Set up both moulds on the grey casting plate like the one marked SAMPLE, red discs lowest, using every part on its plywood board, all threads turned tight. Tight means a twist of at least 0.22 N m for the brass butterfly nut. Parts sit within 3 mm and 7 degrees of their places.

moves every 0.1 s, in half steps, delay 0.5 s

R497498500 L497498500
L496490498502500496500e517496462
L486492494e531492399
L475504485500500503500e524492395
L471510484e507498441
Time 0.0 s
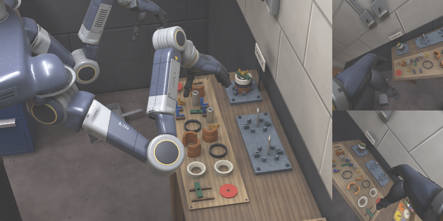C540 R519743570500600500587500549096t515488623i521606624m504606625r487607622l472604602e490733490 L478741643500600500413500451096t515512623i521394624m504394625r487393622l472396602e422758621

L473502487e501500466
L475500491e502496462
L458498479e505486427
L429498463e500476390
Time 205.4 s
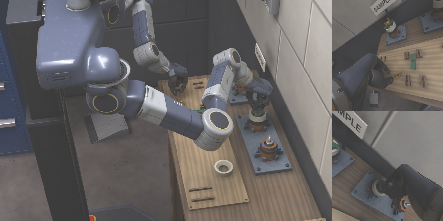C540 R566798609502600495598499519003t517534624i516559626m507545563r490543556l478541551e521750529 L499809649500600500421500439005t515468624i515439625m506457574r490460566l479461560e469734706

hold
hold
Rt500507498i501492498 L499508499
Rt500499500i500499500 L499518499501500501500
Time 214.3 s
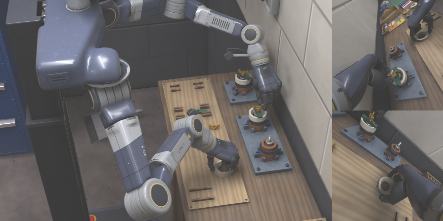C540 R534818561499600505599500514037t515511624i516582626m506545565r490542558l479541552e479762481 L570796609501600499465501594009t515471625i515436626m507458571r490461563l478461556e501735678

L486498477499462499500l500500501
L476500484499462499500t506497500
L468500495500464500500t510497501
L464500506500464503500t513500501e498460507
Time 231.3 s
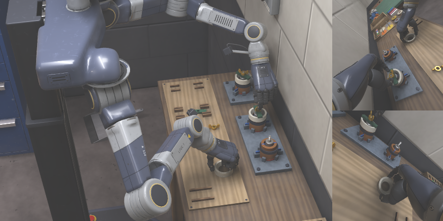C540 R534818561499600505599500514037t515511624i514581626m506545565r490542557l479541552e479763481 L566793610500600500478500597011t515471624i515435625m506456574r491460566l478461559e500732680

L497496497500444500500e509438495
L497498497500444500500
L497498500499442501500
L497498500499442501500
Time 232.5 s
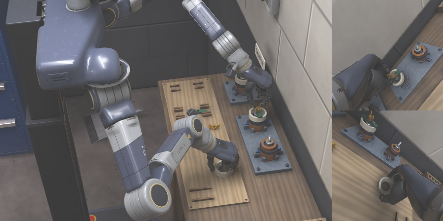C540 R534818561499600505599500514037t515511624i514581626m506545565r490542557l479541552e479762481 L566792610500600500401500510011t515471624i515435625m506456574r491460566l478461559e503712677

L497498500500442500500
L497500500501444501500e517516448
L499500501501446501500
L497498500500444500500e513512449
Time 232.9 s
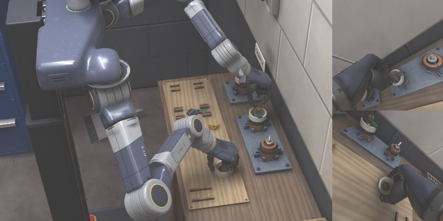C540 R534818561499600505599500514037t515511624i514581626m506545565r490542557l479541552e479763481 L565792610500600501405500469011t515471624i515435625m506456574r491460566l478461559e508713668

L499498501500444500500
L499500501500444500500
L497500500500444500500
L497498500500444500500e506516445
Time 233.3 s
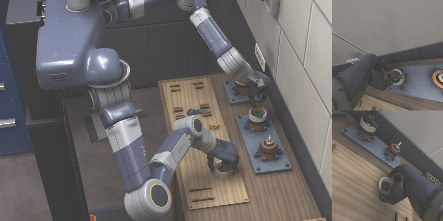C540 R534818561499600505599500514037t515511624i514581626m506545565r490542557l479541552e479763481 L566792610500600501427500432011t515471624i515435625m506456574r491460566l478461559e512717658

L499500501500446500500
L499498501500446500500
L497498503500452503500
L497500503500462500500
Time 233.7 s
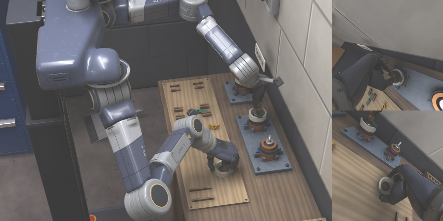C540 R534818561499600505599500514037t515511624i514581626m506545565r490542557l479541552e479762481 L566792610500600500462500407011t515471624i515435625m506456574r491460566l478461559e513720647

L497508503500478500500
L497514503
L499516501
L499516501
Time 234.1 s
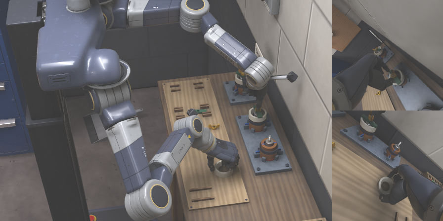C540 R534818561499600505599500514037t515511624i514581626m506545565r490542557l479541552e479763481 L566792610499600500501500400011t515471624i515435625m506456574r491460566l478461559e514724636

L497512503
L497508503
hold
hold
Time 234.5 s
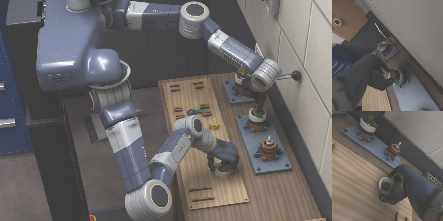C540 R534818561499600505599500514037t515511624i514581626m506545565r490542557l479541552e479763481 L566795610499600500511500401011t515471624i515435625m506456574r491460566l478461559e513726633

hold
Rt499508499i502492499 L497498500500522500500e502486514
L497498500499544499500
L497498503499552499500
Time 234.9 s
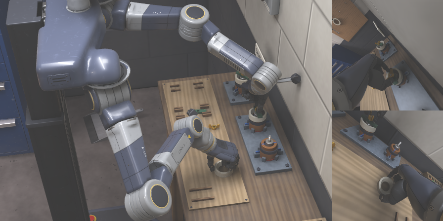C540 R534818561499600505599500514037t515511624i514581626m506545565r490542557l479541552e479763481 L566797610499600500511500401011t515471624i515435625m506456574r491460566l478461559e513728633

L497498503500552500500
L497498503500552500500
L497498503500550500500e497480544
L496498501500550500500t498499500
Rt501508500i499493500 L497498500500552500500
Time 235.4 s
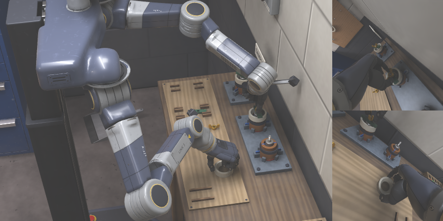C540 R534818561499600505599500514037t515511624i516581625m506545565r490542557l479541552e478762481 L566797610499600500490500401011t515471624i515435625m506456574r491460566l478461559e513725640

L499498501499552499500
L499498501499552499500t498499500i500501500e490482548
L497498503499552499500
L499498501500552500500t498499500i500502500
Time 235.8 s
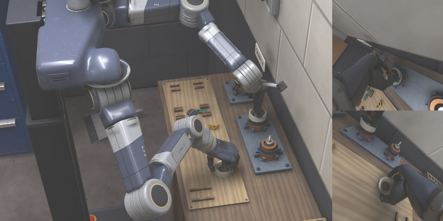C540 R534818561499600505599500514037t514511624i516581625m506545565r490542557l479541552e478762481 L566797610499600501453500412012t516472624i515435625m506456574r491460566l478461559e513721649

L499498501500550500500e486488541
L499498501499550499500t498499500
L499498501499552499500i500502500e482484545
L497498500499552499500
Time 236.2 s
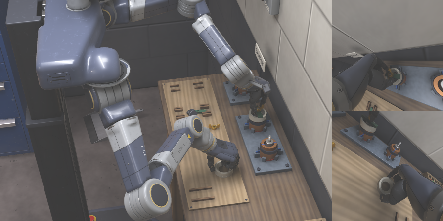C540 R534818561499600505599500514036t514512624i515582625m506545565r490542557l479541552e478762481 L566797610499600501422500437011t515471624i515434625m506456574r491460566l478461559e511718660

L497498500500552500500
L499498501500552500500
L499498501499552499500e484488529
L497498500499552499500t500499500
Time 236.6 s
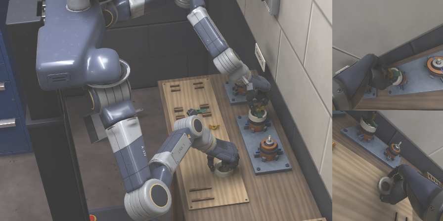C540 R534818561499600505599500514036t514512624i515582625m506545565r490542557l479541552e479763481 L566797610500600501404500471011t515471625i515435626m506456574r491460566l478461559e508715669

L497498500500552500500i500502499
L497498500500552500500
L497498500500552500500
L499498501499548499500
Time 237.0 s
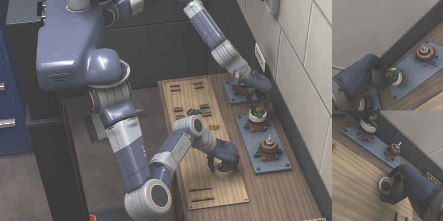C540 R534818561499600505599500514036t514512624i514582625m506545565r490542557l479541552e479763481 L566797610500600501401500510011t514471625i515435626m506456574r491460566l478461559e504713676

Rt502508500 L497496500499530499500t501500499e494516511
L497498500
hold
hold
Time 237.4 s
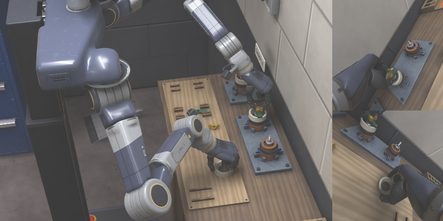C540 R534818561499600505599500514036t514512624i514582625m506545565r490542557l479541552e479763481 L566797610500600501412500548010t514471625i515435625m506456574r491460566l478461559e501711680

hold
hold
L496500498t500500501i500501500
hold
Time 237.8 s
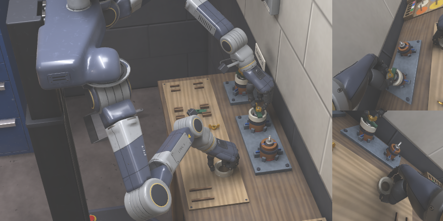C540 R534818561499600505599500514036t515512625i514582625m506545565r490542557l479541552e478762481 L566797610501600500422500563010t515471624i515436625m506456574r491460566l478461559e500713682

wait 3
L496500498500480500500e504500493
L496500498500458500500i500501500e503516497
L496492498500460500500
L499478501500478500500
L499474501500482500500
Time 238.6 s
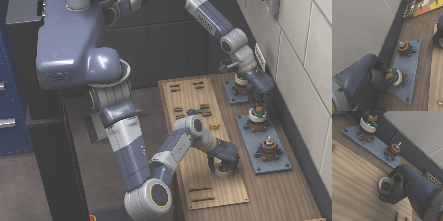C540 R534818561499600505599500514036t515512625i514582626m506545565r490542557l479541552e478762481 L566797610501600500422500562010t515471625i515436625m506456574r491460566l478461559e500713682

Rt499507499i501492499 L499478501500464500500
L499492499500462500500i500499500
L499506499501478499500
L499514501
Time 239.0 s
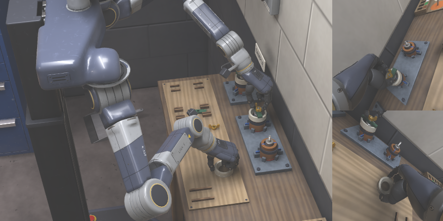C540 R534818561499600505599500514036t516512625i514582626m506545565r490542557l479541552e478762481 L565796610500600501410500543010t515471625i515436626m506456574r491460566l478461559e501714681

L499518501500500500500
L497516500
L497510500
L499504501
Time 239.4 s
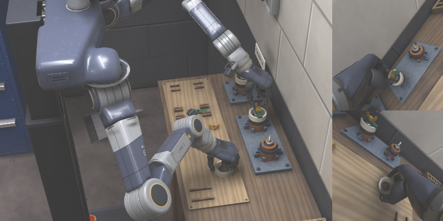C540 R534818561499600505599500514036t515511624i515581625m506545565r490542557l479541552e478762481 L565793610500600500403500522010t515471625i515436625m506456574r491460566l478461559e502714679

hold
hold
hold
L497498500500520500500
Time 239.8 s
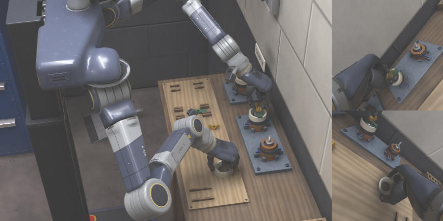C540 R534818561499600505599500514037t515511624i515581625m506545565r490542557l479541552e478762481 L565796610500600501402500521010t515471625i515435625m506456574r491460566l478461559e503717679

L497500500500540500500
Re501502501 L497498503500548500500e491490514
L497498503500548500500
L499496501499546499500
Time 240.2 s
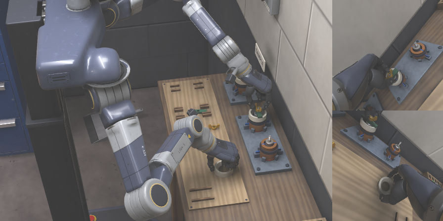C540 R534818561499600505599500514037t515511624i515581625m506545565r490542557l479541552e478762481 L566797610500600501402500521010t515471625i515435625m506456574r491460566l478461559e502717679

L500498500499546499500
L497498500499548499500
L496498498500550500500
L496500498501550499500e497550494
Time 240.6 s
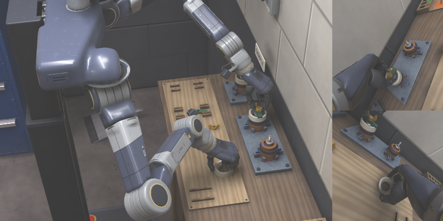C540 R534818561499600505599500514037t515511624i515581625m506545565r490542557l479541552e478763481 L565797610500600501414499552011t515471625i515435626m506456574r491460566l478461559e501715682

Rt501508500 L496500498501548499500t499500499
L496500501500548500500i500501499
L496500501500548500500
L496500498500548500500e519516468
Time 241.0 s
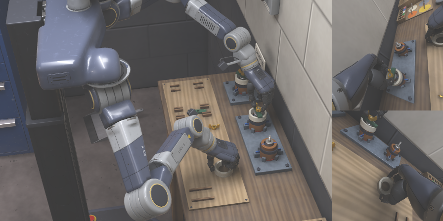C540 R534818561499600505599500514037t515511624i515581625m506545565r490542557l479541552e478763481 L566797610500600500438500578011t516471625i515434626m506456574r491460566l478461559e498724684

L496498498500548500500i500502500
L497498500501548499500
L496498501500546500500
L496500501500528500500
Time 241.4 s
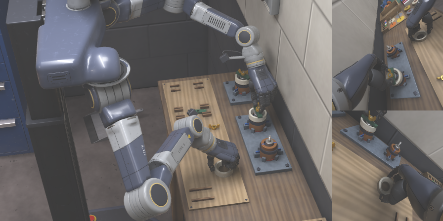C540 R534818561499600505599500514036t515511624i515581625m506545565r490542557l479541552e478762481 L566797610501600500469500595011t515471624i515435625m506456574r491460566l478461559e499732681

hold
hold
hold
L499498501500474500500
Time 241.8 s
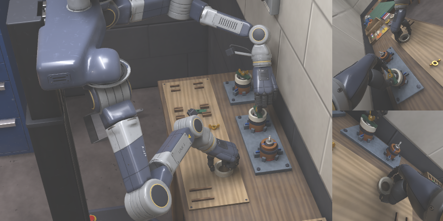C540 R534818561499600505599500514036t515512624i515581625m506545565r490542557l479541552e478763481 L566797610500600500504500600011t515472624i515435625m506456574r491460566l478461559e504734673

L499496501500452500500e478492543
L497484503500462500500
L497474503499482499500i500499500
L499478501499478499500
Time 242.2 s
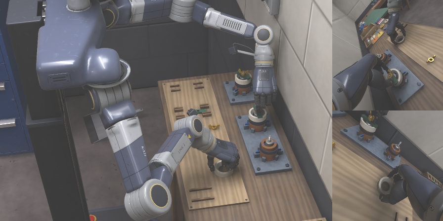C540 R534818561499600505599500514036t515512624i515581625m506545565r490542557l479541552e478763481 L565797609500600500508500600011t515472624i515435625m506456574r491460566l478461559e504734672

L500486500500464500500
L499492499500452500500e489468524
L497496500500446500500
L497498500500444500500
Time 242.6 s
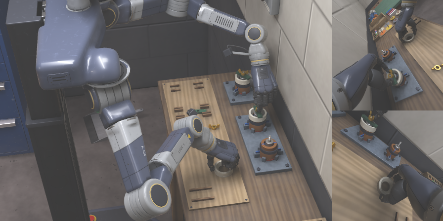C540 R534818561499600505599500514036t515512624i515581625m506545565r490542557l479541552e478763481 L565794610500600500483500598010t515472624i515436625m506456574r491460566l478461559e501732679

L497498500500444500500
L499498499499444499500e510428488
L497498497499446499500e510444485
L496498498499446501500e509478486
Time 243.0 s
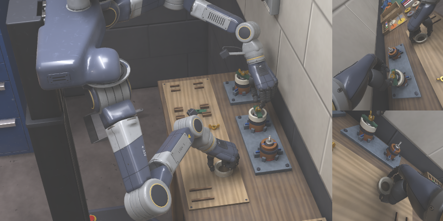C540 R534818561499600505599500514037t515511624i515581625m506545565r490542557l479541552e478762481 L566793610500600500451500587011t515471624i515435625m506456574r491460566l478461559e498725684

L496498498499444501500
L497500500500442500500
L500498500500442500500
L500498500500442500500e521508467
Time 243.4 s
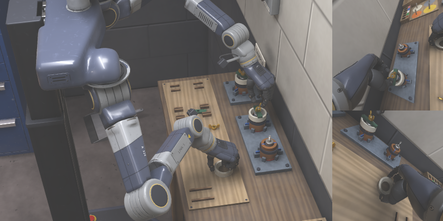C540 R534818561499600505599500514037t515511624i515581625m506545565r490542557l479541552e479763481 L566793610501600501420500560011t515471624i515435625m506456574r491460566l478461559e500713683

L497498500500442500500
L497498500500444500500e522508460
L497500500500444500500
L499500501500442500500e523510451
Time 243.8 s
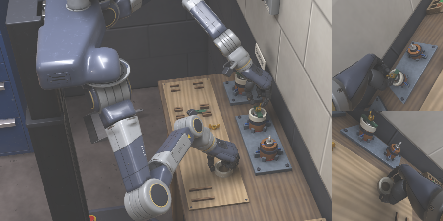C540 R534818561499600505599500514037t515511624i515581625m506545565r490542557l479541552e478762481 L565793610500600501403500522011t515471624i515435625m506456574r491460566l478461559e502712679

L499500501500442500500
L497498500501444501500e520508445
L497498500500444503500
L499498501500444500500
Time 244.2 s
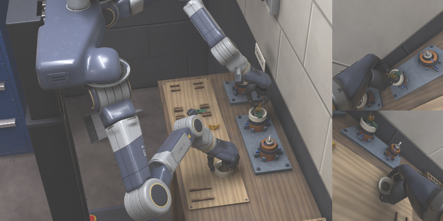C540 R534818561499600505599500514037t515511624i515581625m506545565r490542557l479541552e478762481 L565792610500600501402500480011t515471624i515435625m506456574r491460566l478461559e507714671

L497500500500446500500
L497500500500446500500e510512449
L497500503500444500500e510502444
L497498503501444501500
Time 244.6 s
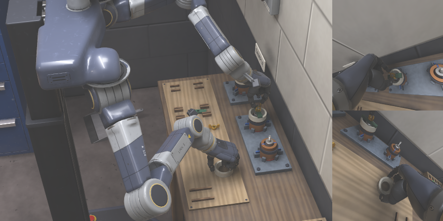C540 R534818561499600505599500514036t515511624i515581625m506545565r490542557l479541552e478763481 L566792610499600501420500440011t515471624i515435625m506456574r491460566l478461559e511716660

L497498500501444501500
L497498500500444500500
L499500501500446500500
L498500504500452500500
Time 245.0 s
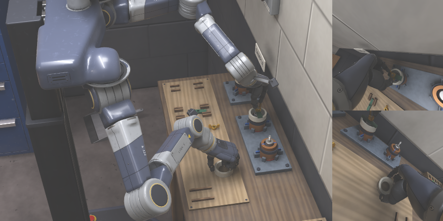C540 R534818561499600505599500514037t515511624i515581625m506545565r490542557l479541552e478762481 L565792610500600500451500413011t515471624i515435625m506456574r491460566l478461559e513719650

L497500503500460500500
L497504503500476500500
L496512501e499504484
L497518503
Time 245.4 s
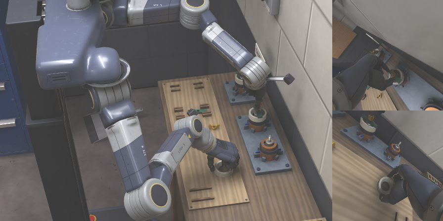C540 R534818561499600505599500514037t515511624i515581625m506545565r490542557l479541552e478762481 L566792609499600500491500400011t515471624i515435625m506456574r491460566l478461559e514723639

L499516501
L499512501
L499508501
hold
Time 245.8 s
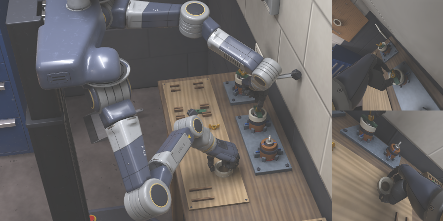C540 R534818561499600505599500514037t515511624i515581625m506545565r490542557l479541552e478762481 L565794609499600500511500401011t515471624i515435625m506456574r491460566l478461559e513725633

L496500501
hold
L497498503
hold
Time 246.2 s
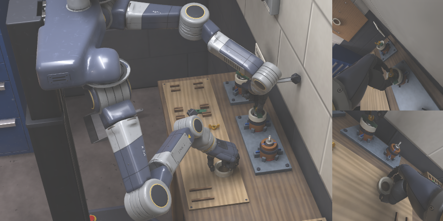C540 R534818561499600505599500514036t515511624i515581625m506545565r490542557l479541552e478762481 L566797609499600500511500401011t515471624i515435625m506456574r491460566l478461559e513726632

hold
hold
L498498504
hold
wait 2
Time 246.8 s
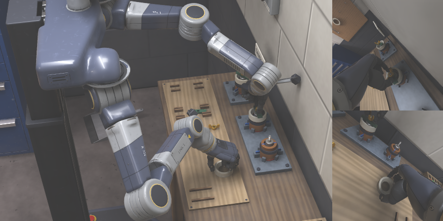C540 R534818561499600505599500514036t515511624i515581625m506545565r490542557l479541552e478762481 L566797610499600500511500401011t515471624i515435625m506456574r491460566l478461559e513727632

L497498500500522500500
L497498500500544500500
L497498503499550499500e504478545
L497498503499550499500
L497498503500552500500
L497498503500552500500
